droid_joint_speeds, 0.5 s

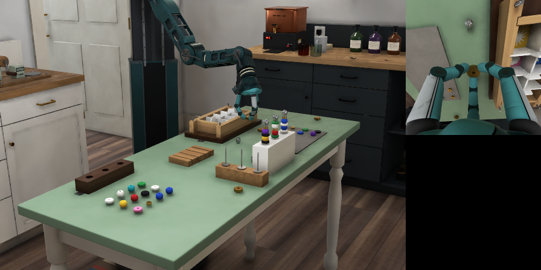R joints -37 33 69 -20 -66 -148, 532 316 91, 0 0 -100, -99 -13 0, 21, tips 0 -18 152, 16 9 153, -17 10 152. Torso joints 762. Base. Camera 2440 -279 644, -93 20 -30, 21 98 -2

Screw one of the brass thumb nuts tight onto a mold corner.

[0.32, -0.18, 0.44, 0.29, -0.16, -0.48, 0.96, 0.000, 0.000, 0.000, 0.000, 0.000, 0.000, 0.000, 0.000, 0.000, 0.000, 0.000, 0.000, 0.000]
